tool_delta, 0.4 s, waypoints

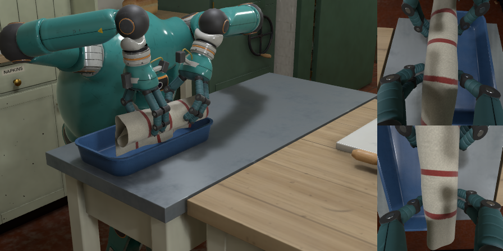R -104 427 1129, 7 100 7, 74 -1 -67, 58, tips 0 -38 145, 12 38 146, -12 37 147. L -30 428 1205, -37 83 -41, -74 0 68, 58, tips 0 38 146, 12 -37 147, -12 -37 147. Base. Camera 521, -1 36 93, 100 2 0

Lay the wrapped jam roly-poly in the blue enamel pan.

R496471535500500501485t500510498i500492499m500492499 L481530529500500500485t500490499i500508499m500507499 B500500500
